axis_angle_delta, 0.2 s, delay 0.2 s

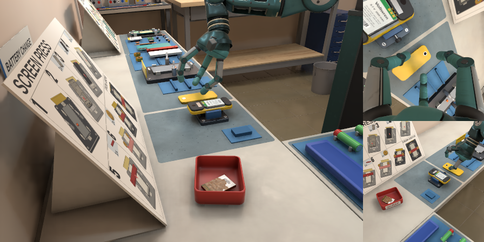R 440 -264 53, 49 -17 -86, 11 -96 26, 64, tips 0 -41 153, 35 20 153, -35 20 153. Camera 911 349 364, -49 -72 -49, -81 59 -5

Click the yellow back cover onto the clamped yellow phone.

position: 0.0 -0.1 -2.0; gripper: 6.4; thumb: 0.0 0.0 0.0; index: 0.0 0.0 0.0; middle: 0.0 0.0 0.0
